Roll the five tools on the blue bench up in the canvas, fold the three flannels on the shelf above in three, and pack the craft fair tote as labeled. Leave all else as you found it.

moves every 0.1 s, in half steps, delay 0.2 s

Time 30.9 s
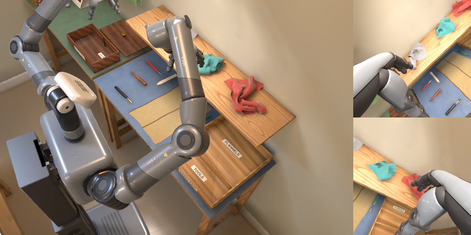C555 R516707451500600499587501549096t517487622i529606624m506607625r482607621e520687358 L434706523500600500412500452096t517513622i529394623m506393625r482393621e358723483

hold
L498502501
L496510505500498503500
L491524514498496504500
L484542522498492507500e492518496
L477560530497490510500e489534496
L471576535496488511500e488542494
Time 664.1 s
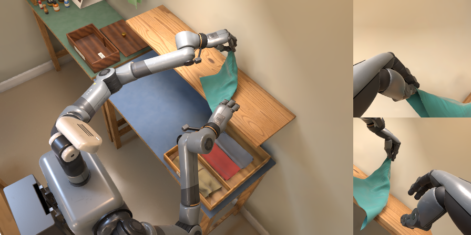C555 R560746426543570558541428556045t517516624i526578625m506578625r485578621e524791320 L571726497569570518432571482000t513456622i524451624m506448626r487452621e443746462

L521546491499494508500
L519546488496494508500e513512490
L516544488497496510500
L513542488497496510500
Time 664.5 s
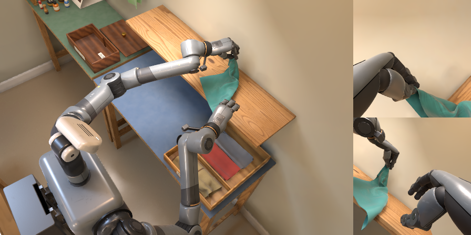C555 R560746426543570558541428556045t517516624i526578625m506578625r485578621e524791320 L576736496564574520429567478000t513456622i524451624m506448626r487452621e447749459

L512540489497494510500
L513540490498496507500
L511532492498496507500
L506522495
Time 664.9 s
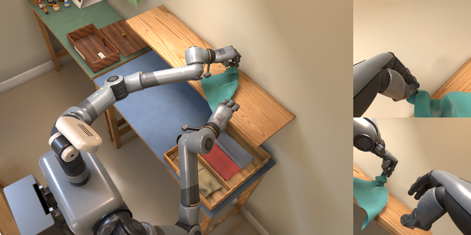C555 R560746426543570558541428556045t517516624i526578625m506578625r485578621e524791320 L578746493558579520425561474000t513455622i524451624m506448626r487452621e450751458

L503508498500498503500
hold
L499498498
hold
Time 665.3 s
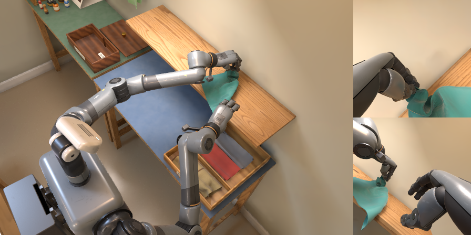C555 R560746426543570558541428556045t517516624i526578625m506578625r485578621e524791320 L580750493555581520424559472000t514455622i524451624m506448626r487452621e452753456

hold
Lt507472486
Lt506484493i499507497m500503497r499493501
Lt504509500i501489501m500488499r499483501
L499498498t502524502i502475501m500477501r497472502
Lt501528502i503474500m500483499r498480500
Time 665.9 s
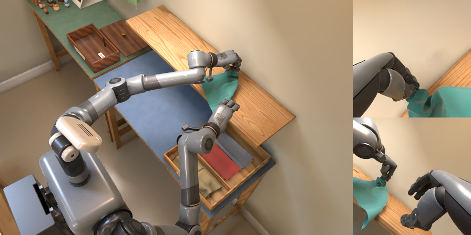C555 R560746426543570558541428556045t517516624i526578625m506578625r485578621e524791320 L580750493555581520424559472000t514455622i524450625m506447625r487449622e452753456

Lt502524501i502481499m500486499r499491498
Lt501510500i501493499m500494499r500496498
Lt501503500m500497500
Lt500499500
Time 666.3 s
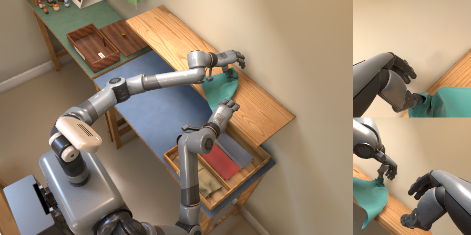C555 R560746426543570558541428556045t517516624i526578625m506578625r485578621e524791320 L580750492555581520424559472041t516482624i526424625m506425625r485427621e452753456

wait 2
L497498500
hold
L496498498
L495496496
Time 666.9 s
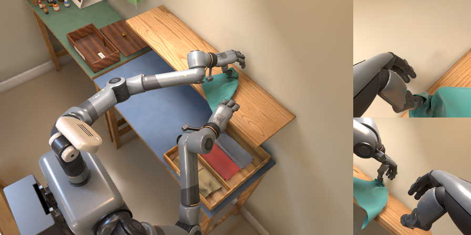C555 R560746426543570558541428556045t517516624i526578625m506578625r485578621e524791320 L579750492555581520424559472042t517482624i526424625m506424625r485424621e451753456

L493494498
L489494498
L482488496500498497500
L474478495501498494500
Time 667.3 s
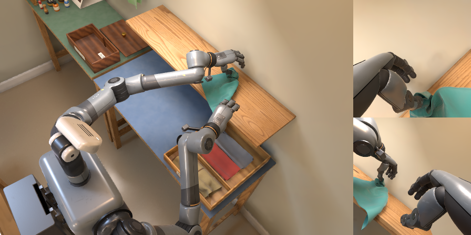C555 R560746426542570558541428556045t517516624i526578625m506578625r485578621e524791320 L578749492555581520424559472042t517482624i526424625m506424625r485424621e450753457

L467470493502498493500
L458468491502498493500
L453472488502498493500
L449478486502498493500
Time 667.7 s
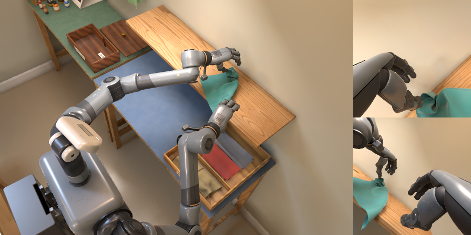C555 R560746426542570558541428556045t517516624i526578625m506578625r485578621e524791320 L571743490558578523427563472042t517482624i526424625m506424625r485424621e443755460

L444488485502498493500e442514516
L437498483502498493500
L431502482502500493500
L430504480502500493500
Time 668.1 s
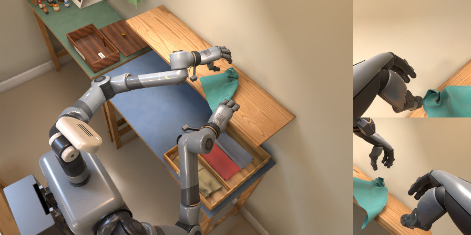C555 R560746426542570558541428556045t517516624i526578625m506578625r485578621e524791320 L561740488562575525431567472042t517482624i526424625m506424625r485424621e435758462

L431506479502500493500
L434510480502502493500
L440514480502502493500
L448518481501502492500
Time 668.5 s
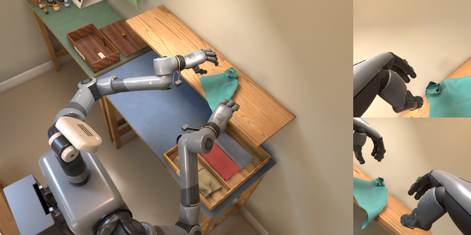C555 R560746427542570558541428556045t517516624i526578625m506578625r485578621e524791320 L546740483566570527435571474042t517482624i526424625m506424625r485424621e420763464

L451522482503504490500
L453526481503504490500
L457526483502504493500
L465522487502502493500
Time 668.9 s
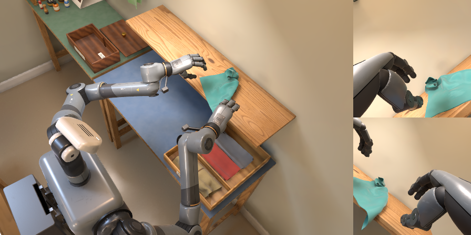C555 R560746426542570558541428556045t517516624i526578625m506578625r485578621e524791320 L535744479571565527439576477042t517482624i526424625m506424625r485424621e406770461

L478514491
L491508494500502497500
hold
L500502500500500500500
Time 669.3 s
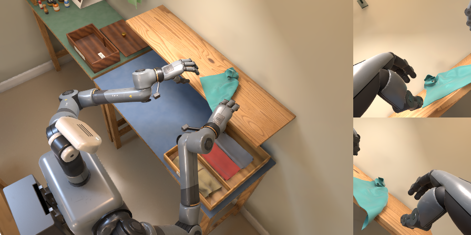C555 R560746426543570558541428556045t517516624i526578625m506578625r485578621e524791320 L528748477574562527442579479042t517482624i526424625m506424625r485424621e398776457

hold
hold
L498508497502498499500
L496518495502494496500
L495528494502490493500
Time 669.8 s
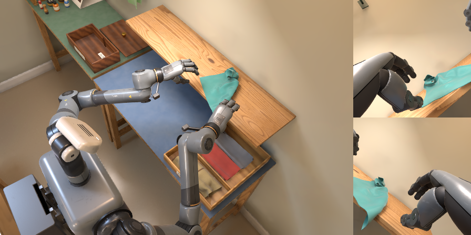C555 R560746426543570558541428556045t517516624i526578625m506578625r485578621e524791320 L528748477574561527442579479042t517482624i526424625m506424625r485424621e397776456

L494534492503488490500
L494542489504486489500
L498542491504486489500
L505536496506488491500e520558437
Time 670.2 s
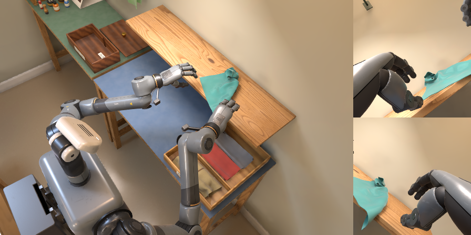C555 R560746427543570558541428556045t517516624i526578625m506578625r485578621e524791320 L527754476575557533448582477042t517482624i526424625m506424625r485424621e399787449

L511530502507490490500e524546442
L514528505507494490500e529542443
L518526507506496491500e533538445
L520520510504496492500e535526456
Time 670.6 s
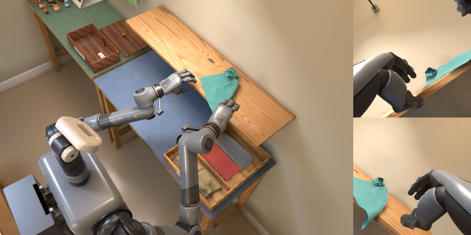C555 R560746426543570558541428556045t517516624i526578625m506578625r485578621e524791320 L528762475576550542456587476042t517482624i526424625m506424625r485424621e403800435

L521514511502496493500
L524510515
L528506517
L528502517
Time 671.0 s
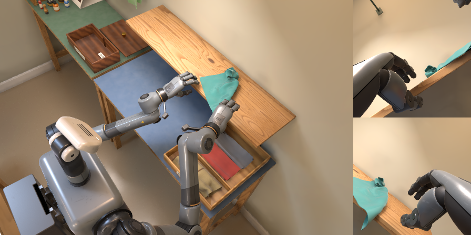C555 R560746426543570558541428556045t517516624i526578625m506578625r485578621e524791320 L532767478577544546462590477042t517482624i526424625m506424625r485424621e412807425

L525502516
L524502515
L520502513
L513504508
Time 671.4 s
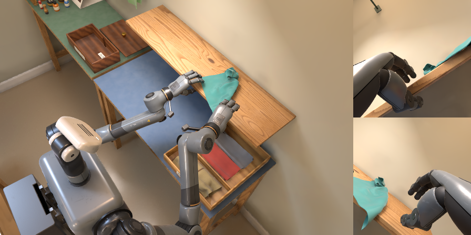C555 R560746427543570558541428556045t517516624i526578625m506578625r485578621e524791320 L537767481577544546463590477042t517482624i526424625m506424625r485424621e417806425

L508504504
L505504504
L502506503
L501508502
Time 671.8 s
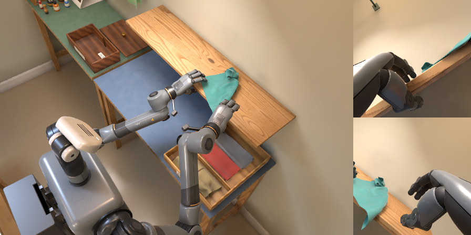C555 R560746426543570558541428556045t517516624i526578625m506578625r485578621e524791320 L541768483577544546463590477042t517482624i526424625m506424625r485424621e420806425

L501506502
hold
L500500500
hold
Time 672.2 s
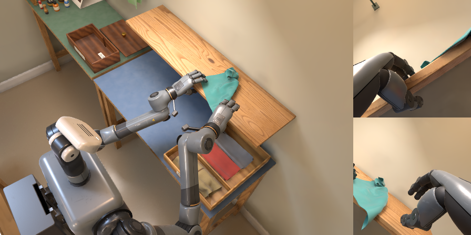C555 R560746426543570558541428556045t517516624i526578625m506578625r485578621e524791320 L541770484577544546463590477042t517482624i526424625m506424625r485424621e421806424

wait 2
L499502498
L495502496500498500500
L491500494500496500500
L488500491500492500500
L486500488500490500500
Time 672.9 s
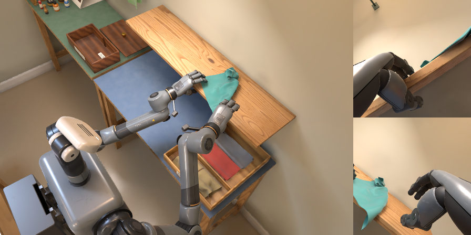C555 R560746427543570558541428556045t517516624i526578625m506578625r485578621e524791320 L541770484577544547463590477042t517482624i526424625m506423625r485424621e421806423

L485500486500490500500e497510477
L483498488500490500500e494508482
L484498489500490500500e495506481
L483500488500490500500e494506479
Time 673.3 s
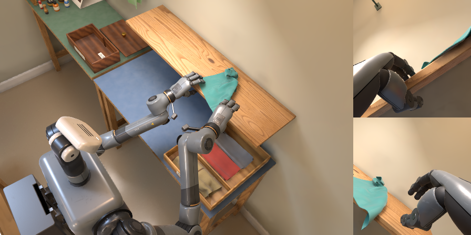C555 R560746426543570558541428556045t517516624i526578625m506578625r485578621e524791320 L538770481574544551464590474042t517482624i526424625m506423625r485424621e421808418

L483500488500490500500e494506482
L485498486500490500500e494506485
L485500486500490500500e492504489
L484500489500490500500e490504490
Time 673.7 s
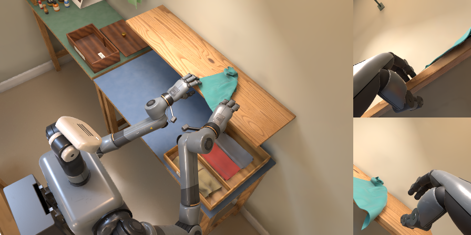C555 R560746426543570558541428556045t517516624i526578625m506578625r485578621e524791320 L534770479569544557466590472042t517482624i526424625m506424625r485424621e419810413

L486500491500490500500e491502494
L488500491500492500500e492502499
L491500494e489500506
L496500498500498500500e491498512
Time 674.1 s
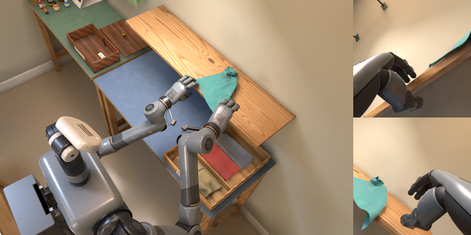C555 R560746426543570558541428556045t517516624i526578625m506578625r485578621e524791320 L530770477565544562469590469042t517482624i526424625m506424625r485424621e417811412

Le494498509
hold
hold
L502496499
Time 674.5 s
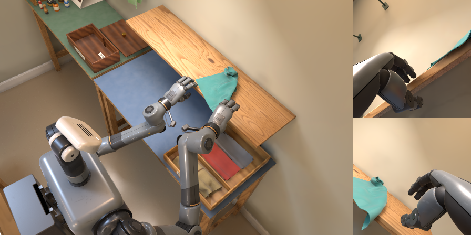C555 R560746427543570558541428556045t517516624i526578625m506578625r485578621e524791320 L529770476564544563469590469042t517482624i526424625m506424625r485424621e416811414

L503494500
L504494502500502500500
L508494504500504500500
L512494506500506500500
